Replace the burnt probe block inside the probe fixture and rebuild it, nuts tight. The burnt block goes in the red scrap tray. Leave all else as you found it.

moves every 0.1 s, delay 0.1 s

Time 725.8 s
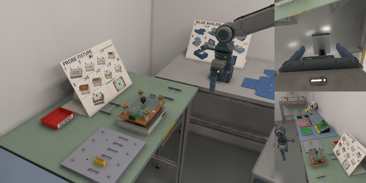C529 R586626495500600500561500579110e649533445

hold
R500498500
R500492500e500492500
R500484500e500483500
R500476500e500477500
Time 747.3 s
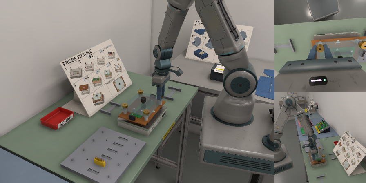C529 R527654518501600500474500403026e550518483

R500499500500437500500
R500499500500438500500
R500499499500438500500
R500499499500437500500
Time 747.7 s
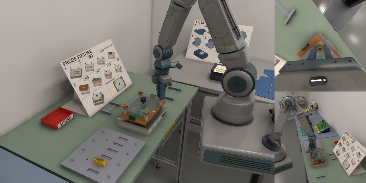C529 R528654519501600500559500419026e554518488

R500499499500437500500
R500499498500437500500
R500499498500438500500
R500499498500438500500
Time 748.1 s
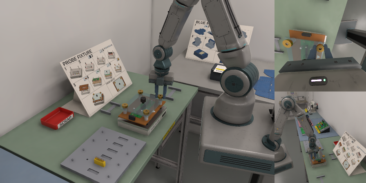C529 R527654519501600501599499485026e558517492

R500499498499437500500
R500499498499437500500e515501517
R501499498500438500500
R501499498500438500500
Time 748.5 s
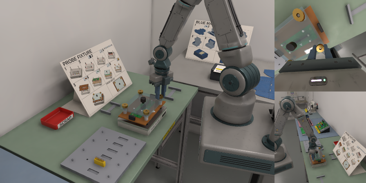C529 R527654519500600501566499575026e564518499

R501499498500437500500
R501499499500437500500
R501499499500438500500
R501498499500438500500
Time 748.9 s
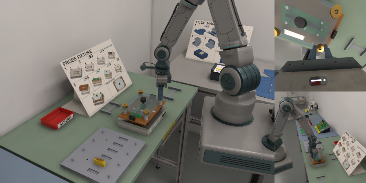C529 R527654519500600500482500598026e569519505

R501498499500438500500
R501498500501437500500e516506519
R501498500501437500500
R501498500500438501500
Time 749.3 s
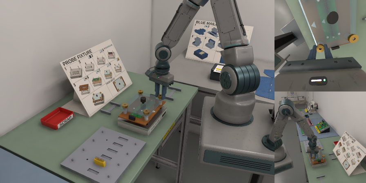C529 R527654518501600500418501557026e573521510

R501498500500438501500
R501498500501438501500
R501498501501438500500
R500498501501437500500
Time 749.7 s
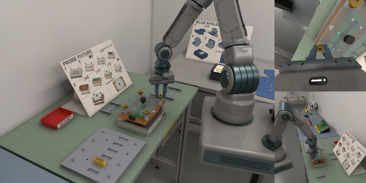C529 R528654518501600500404501472026e579524519

R500498501500437501500
R500498501500438501500e520517523
R500498500500438501500
R500500500501442500500
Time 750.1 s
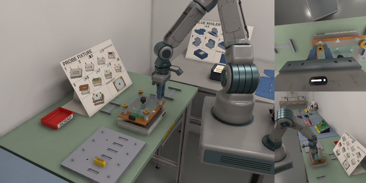C529 R528654519501600500462500408026e586530528

R500500500500462500500
R500500500500485500500
hold
hold
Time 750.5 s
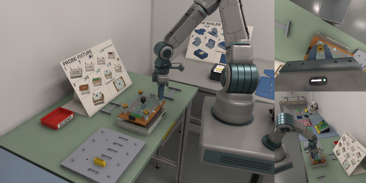C529 R528654519501600500506500400026e590535533

R500493499
R500486499500502500500
R499482497500513500500
R497484493500528500500
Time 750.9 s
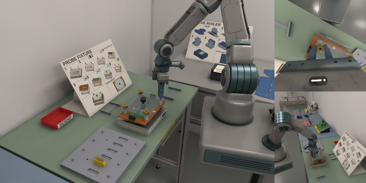C529 R528649518501600500499500400026e592532530

R491489482499543500500
R486495470499552500500e471480473
R481499460499556499500e461482469
R479501455499557499500e457483465
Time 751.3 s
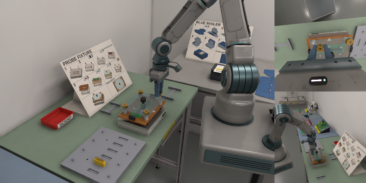C529 R523646510500600500443500418026e586526522

R478501452499558499500e458486462
R478501451500558500500e461489462
R477501451500558500500
R477502451499558500500
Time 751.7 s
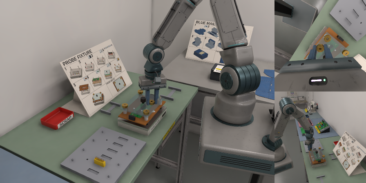C529 R514647490500600500401500486026e568520506

R477505451499558499500
R478509452499558499500
R479516454499558499500
R480523457500558500500
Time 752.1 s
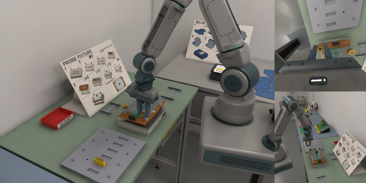C529 R503651469501600500430501571026e550520488

R484530465500558500500
R488532473500556500500
R493528484500549500500
R498522493500538500500
